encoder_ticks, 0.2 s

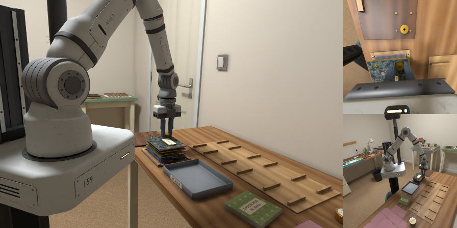R joints -76 36 117 -1 27 119, 174 454 78, 1 0 -100, 67 74 1, 22. Torso joints 542. Base. Camera 477 -403 363, -31 93 -22, 94 32 4
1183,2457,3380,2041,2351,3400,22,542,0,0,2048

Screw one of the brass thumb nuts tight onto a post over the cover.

1183,2457,3380,2041,2351,3394,37,542,0,0,2048
